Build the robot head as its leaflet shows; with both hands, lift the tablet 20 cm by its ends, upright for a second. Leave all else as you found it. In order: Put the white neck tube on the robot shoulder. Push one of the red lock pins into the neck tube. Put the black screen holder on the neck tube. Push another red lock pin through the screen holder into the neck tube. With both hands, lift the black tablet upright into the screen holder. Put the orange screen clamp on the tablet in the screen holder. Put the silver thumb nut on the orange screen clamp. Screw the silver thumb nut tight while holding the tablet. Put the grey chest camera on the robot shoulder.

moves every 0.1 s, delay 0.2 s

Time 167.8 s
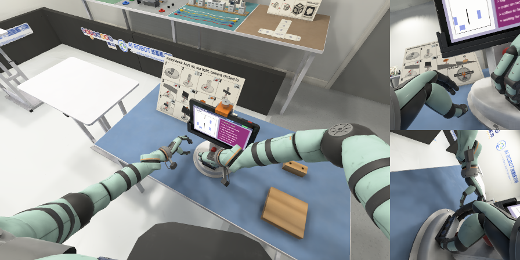C553 R515672337511597521413499548050t511508604i517570605m503571605e577576297 L494673358568571520484541410032t513483604i517438605m503439605e425618276

R502495499t504535492i500478497m500487498
R501494499t504539489i500475495m500485497
Rt503539489i499474495
hold
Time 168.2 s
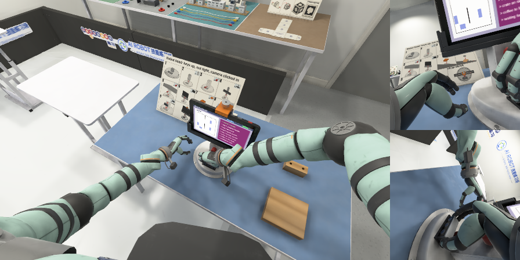C553 R516671336511597520412500548050t513509604i518571605m504571605e578575296 L494674358568571520484541410032t513483604i517438605m503439605e425618275

Rt502538489
Rt502535491i499477496m500486497
R501495498t501531493i499480497m500488498
R501493498t501528494i499482498
Rt501526495i499483498m500489498
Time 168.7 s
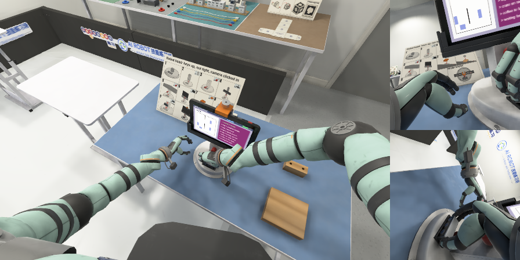C553 R516671336511597520412500548050t512509605i518571605m503571605e578575296 L494674357568571520484541410032t513483604i517438605m503439605e424618274

R500493499
Rt500526495i499482498
Rt500527494i499481497
Rt500529494i499480497m500488497
Rt500515498i500490499m500494499
Rt500500501i500501500m500500501
Rt500499500m500501500
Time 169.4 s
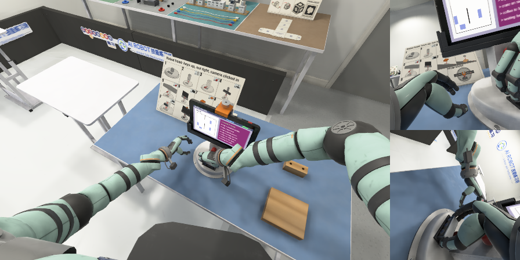C553 R516671335511597520412500548050t513509605i518571606m504572606e578574295 L493674357568571520484541410032t513483604i517438605m503439605e424618274

Rt500499500i500502500m500502500
R501499498t500499499i500502500m500503499
Rt500498500i500503500m500504500
Rt500491499i500508500m500508500
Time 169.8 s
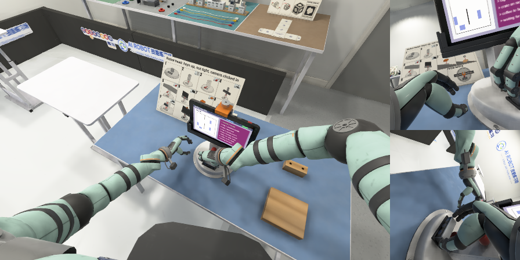C553 R516669336511597521412500548055t513506605i518574605m504574606e578574297 L493673358568571520484541410032t513483604i517438605m503439605e424618275

Rt500492500i500508500m500507500
Ri500505500m500503500
Rt500499500i499500500
R499493495i500498500 L494496500
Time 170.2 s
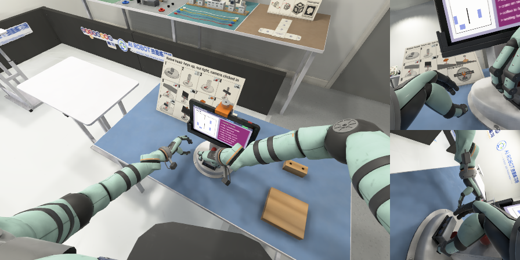C553 R516670336511597521412500548070t513499604i518581606m504581606e578574296 L494674358568571520484541410032t513483604i517438605m503439605e425618275

R497483489 L483491504
R501479481 L475488507
R509482470e520488497 L473487507
R516487463 L480490504
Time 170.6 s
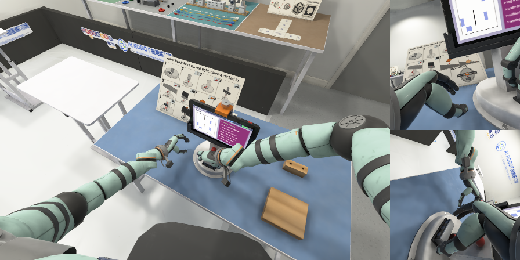C553 R515665333511597521412500548068t513499604i518580606m504580606e580571297 L488671359567571520484541410032t513483604i517438605m503439605e421617275

R520491461 L492494501
R522493460
R522493460
R521493460e526501484
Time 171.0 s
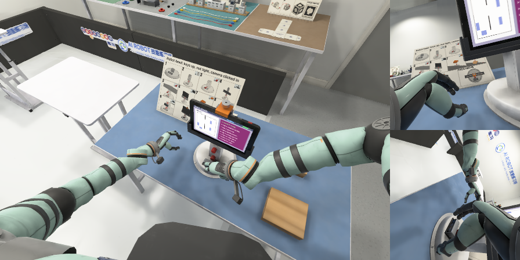C553 R522660317511597521412500548068t513499604i518580606m504580606e592569293 L482669361568571520484541410032t513483604i517438605m503439605e415614277

R520494460
R516495470
R507497485
hold
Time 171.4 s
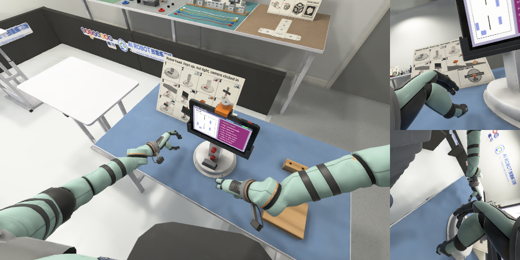C553 R531657300511597521412499548068t513499604i518580606m504580606e604570285 L482669361568571520484541410032t513483604i517438605m503439605e414614277

hold
hold
hold
L500498499
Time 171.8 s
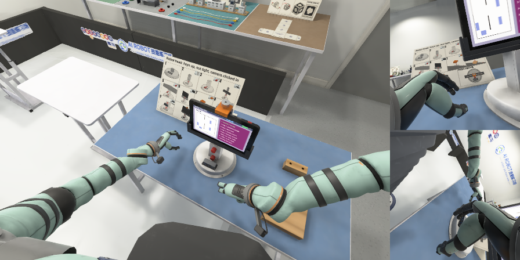C553 R532657298511597521412500548068t513499604i518580606m504580606e607570283 L482669361568571520484541410032t513483604i517438605m503439605e415614277

hold
hold
hold
hold
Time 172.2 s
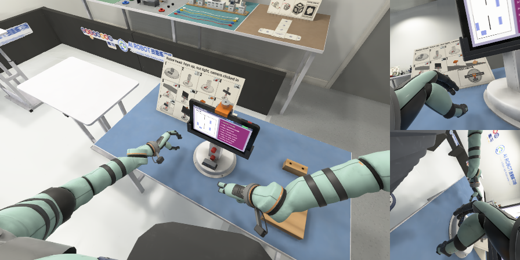C553 R532657298511597521412500548068t513499604i518580606m504580606e607570283 L481669361568571520484541410032t513483604i517438605m503439605e414614277

hold
hold
hold
hold
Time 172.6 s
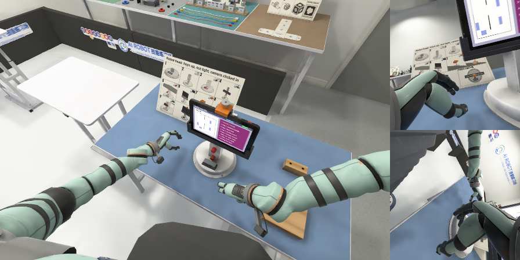C553 R532657298511597521412500548068t513499604i518580606m504580606e607570283 L481669361568571520484541410032t513483604i517438605m503439605e415614277

done
